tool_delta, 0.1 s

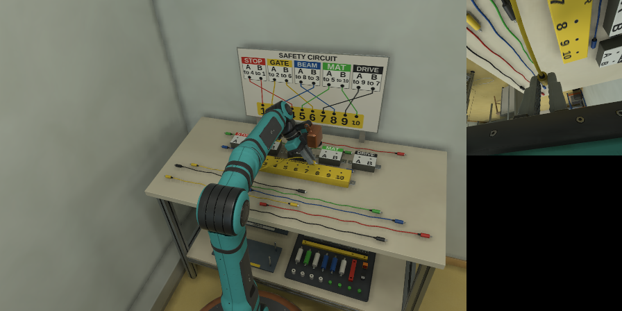R 170 992 1065, 49 83 -27, 49 0 87, 13. Base. Camera 1150, -9 66 75, 99 14 0

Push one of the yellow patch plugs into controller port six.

R511519478509541520487 B500500500
